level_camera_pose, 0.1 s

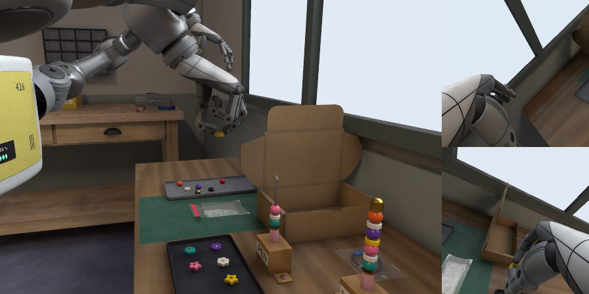R -3 112 595, 0 99 12, 100 0 -4, 2, tips 18 38 122, 19 63 124, 7 48 68, -11 47 60. L -33 -15 1137, 0 100 0, -100 0 -2, 104, tips 9 10 133, 25 -112 135, 6 -113 135, -11 -113 131. Camera 323, 0 23 97, 100 0 0
R499528399500599512600500496002t500500500i500500500m500500500r500500500 L492496534500600500400500498104t500500500i500500500m500500500r500500500

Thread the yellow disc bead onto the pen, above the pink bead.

R509528387500599512600500500000t501507497i502492496
